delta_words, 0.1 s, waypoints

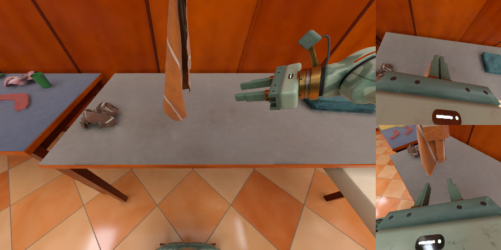R 157 201 311, -72 47 51, 49 -17 86, 41. L -26 -83 385, 10 57 82, 99 0 -13, 2. Base. Head 0 48. Camera 1216, 0 74 67, 100 0 0

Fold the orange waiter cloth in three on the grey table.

R left 12 up 15 away 11 tipaway 2 cw 2 tipleft 9 L left 1 away 9 ccw 9 close 2 B500500500 E499499
